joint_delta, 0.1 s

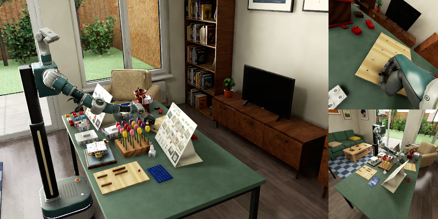R joints 49 27 -48 41 70 -40 -13, 706 -225 774, -4 17 -98, 98 20 0, 3, tips 18 33 106, 18 58 108, 6 43 67, -10 41 60, -21 40 54. Torso joints 752. Base. Camera -63 -2203 1787, 39 84 -38, 90 -43 -4

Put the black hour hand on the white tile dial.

R510535479572483473566497t500501499i500496498m500500500r500500500l500500500 T501 B500500500
